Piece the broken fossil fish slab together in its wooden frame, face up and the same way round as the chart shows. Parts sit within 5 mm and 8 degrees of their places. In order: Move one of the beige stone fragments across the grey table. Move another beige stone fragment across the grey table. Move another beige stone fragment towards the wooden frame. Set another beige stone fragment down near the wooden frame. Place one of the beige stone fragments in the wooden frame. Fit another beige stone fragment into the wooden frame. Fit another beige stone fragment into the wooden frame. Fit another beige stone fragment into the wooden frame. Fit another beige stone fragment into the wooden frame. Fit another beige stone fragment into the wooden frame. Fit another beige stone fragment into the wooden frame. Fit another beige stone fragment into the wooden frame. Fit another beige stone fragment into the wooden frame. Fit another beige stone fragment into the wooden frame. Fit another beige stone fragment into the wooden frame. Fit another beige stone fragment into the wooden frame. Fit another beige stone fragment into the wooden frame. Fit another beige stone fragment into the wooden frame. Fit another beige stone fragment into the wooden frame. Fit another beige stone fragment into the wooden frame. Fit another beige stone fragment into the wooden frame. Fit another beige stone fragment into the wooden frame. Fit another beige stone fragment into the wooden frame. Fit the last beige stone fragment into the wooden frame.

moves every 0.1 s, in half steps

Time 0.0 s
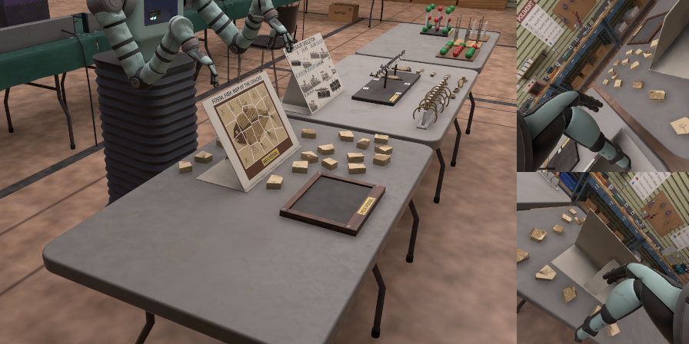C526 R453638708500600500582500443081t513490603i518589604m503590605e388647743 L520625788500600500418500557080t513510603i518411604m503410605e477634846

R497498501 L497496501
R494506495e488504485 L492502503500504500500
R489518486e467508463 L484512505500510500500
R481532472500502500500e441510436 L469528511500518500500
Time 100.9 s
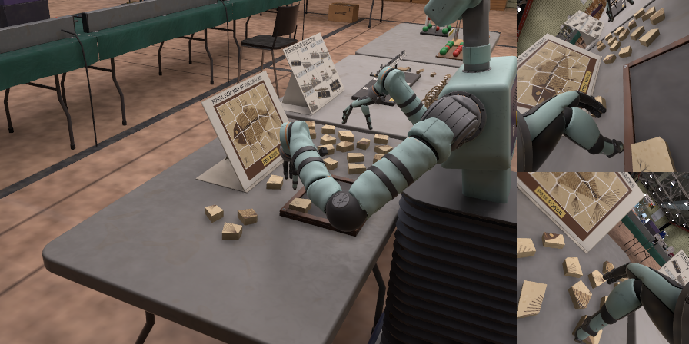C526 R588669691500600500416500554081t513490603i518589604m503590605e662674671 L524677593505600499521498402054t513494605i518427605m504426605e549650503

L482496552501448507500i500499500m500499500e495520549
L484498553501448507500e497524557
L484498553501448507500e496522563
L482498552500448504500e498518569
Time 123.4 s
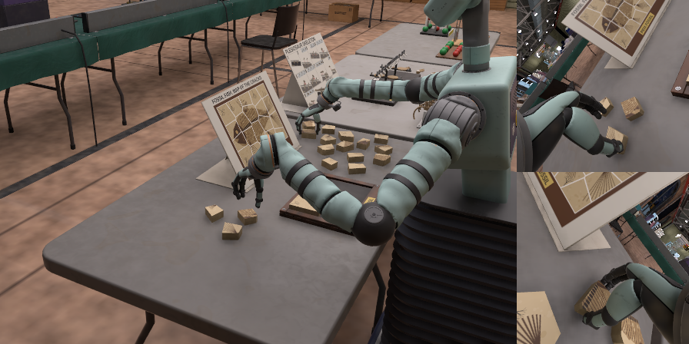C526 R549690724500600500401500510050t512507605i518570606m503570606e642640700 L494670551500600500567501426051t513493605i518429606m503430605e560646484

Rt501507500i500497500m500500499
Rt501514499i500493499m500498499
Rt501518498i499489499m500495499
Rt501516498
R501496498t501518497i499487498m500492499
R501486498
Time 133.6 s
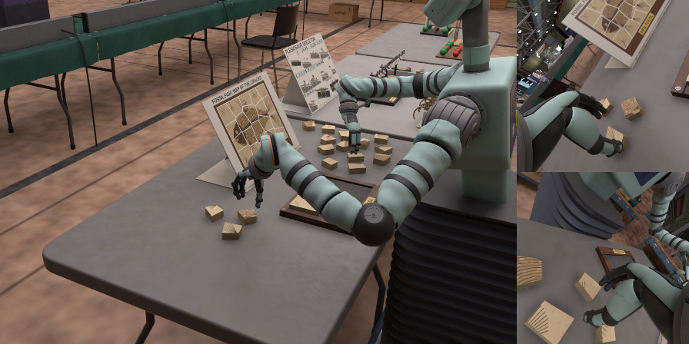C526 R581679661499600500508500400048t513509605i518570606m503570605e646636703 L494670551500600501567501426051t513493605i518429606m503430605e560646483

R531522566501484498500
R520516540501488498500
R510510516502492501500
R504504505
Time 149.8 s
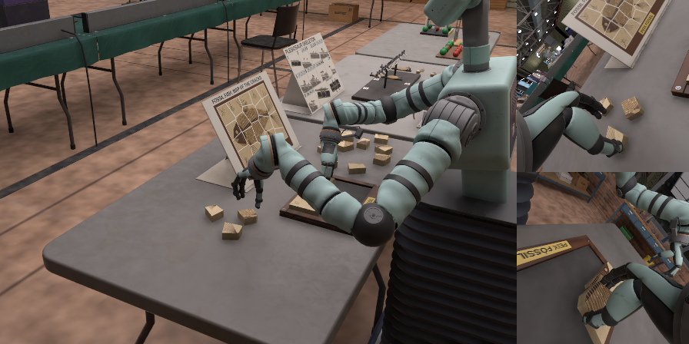C526 R552679598500600501466501406050t513508605i518569606m503572605e609648670 L494670551500600501567501426051t513493605i518429606m503430605e560646484

hold
R503496499t500519497m501493499
hold
hold
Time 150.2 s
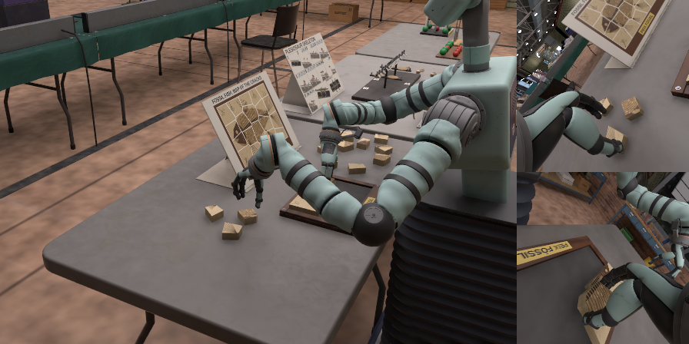C526 R552680598500600500468500405050t512508604i518569606m504572605e608648670 L494670551500600501567501426051t513493605i518429606m503430605e560646484

R503500499501498503500
R504504500503496504500
R504510500
R503512499
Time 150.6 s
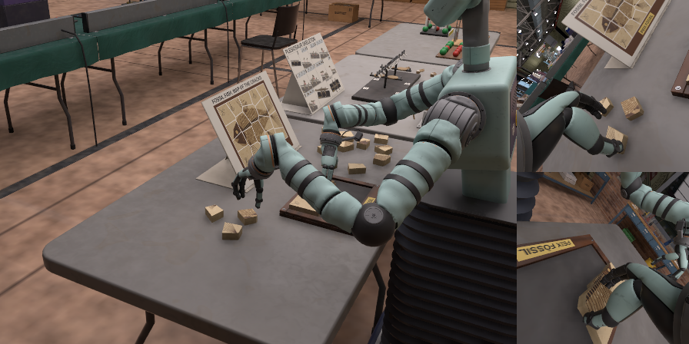C526 R552682597498600502469501405050t512508604i518569606m504572605e609649670 L494670551500600501567501426051t513493605i518429606m503430605e560646484

R501508498
R498504499
R498500499
R500498500497500501500
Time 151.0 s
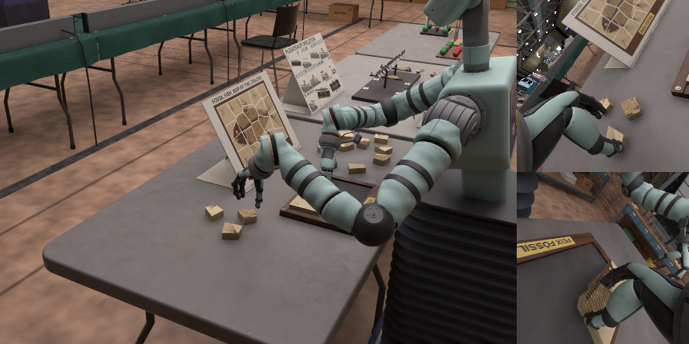C526 R551683597498600501469501405050t512507604i518568606m504571605e609650669 L494670551500600501567501426051t513493605i518429606m503430605e560646484

R501502503489500503500
R503504506480500508500
R505504507477500510500
R505504507478500509500
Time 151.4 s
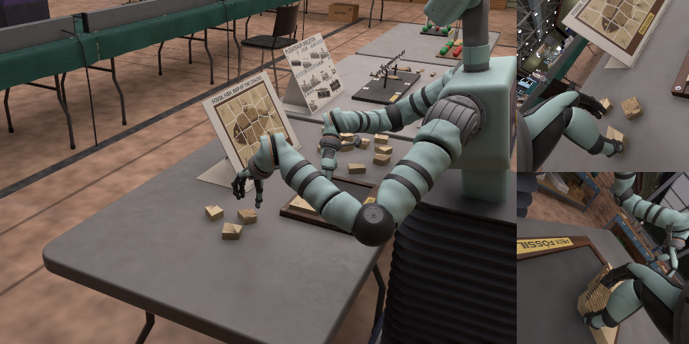C526 R551685598494599489469488406050t512507604i518568606m504571605e615655670 L494670551500600501567501426051t513493605i518429606m503430605e560646484

R503502506482500504500
R502502505489500503500t501515499i500492499m500496500
R503500504t500505500i500497500m500498500
R504498502497500501500t500499500i500501500m500501500
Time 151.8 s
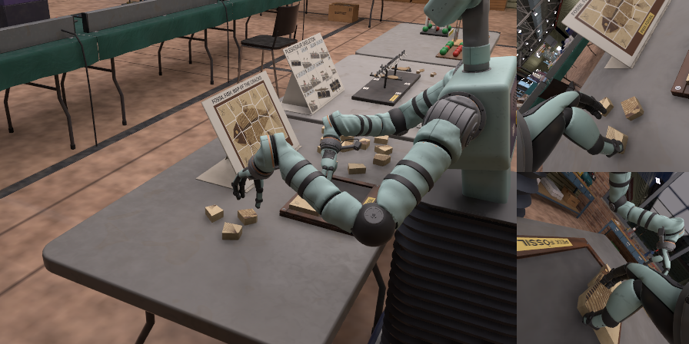C526 R551686598491598480470478407051t512506604i518569606m504572606e619659670 L494670551500600501567501426051t513493605i518429606m503430605e560646484

Rt500499500i500501500
R502496501500500500500t500498500i500502500m500502500
Rt500498500i500502500m500502500
Rt500495500i500507500m500505500
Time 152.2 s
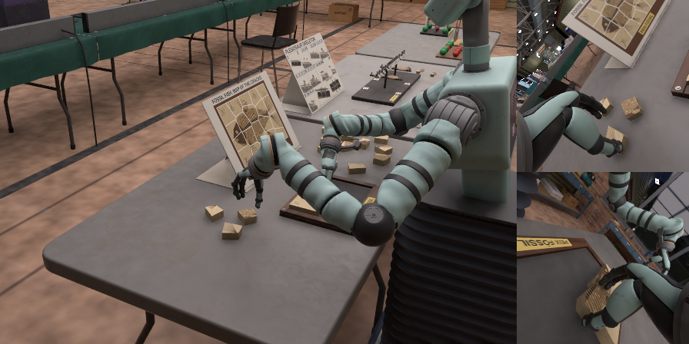C526 R551686598491598480470478407056t512504604i519571606m504574606e619659670 L494670551500600501567501426051t513493605i518429606m503430605e560646484

Ri499507500
hold
hold
hold
R503496495
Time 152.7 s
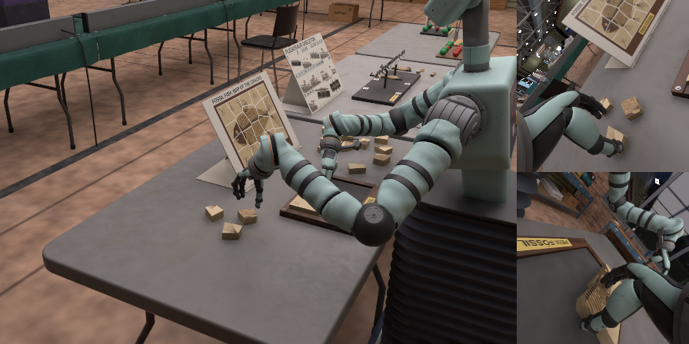C526 R551686598491598480470478407065t512500604i518578606m504578605e619659670 L494670551500600501567501426051t513493605i518429606m503430605e560646484

R500494491
R498494490
R499496493
Rt500501500
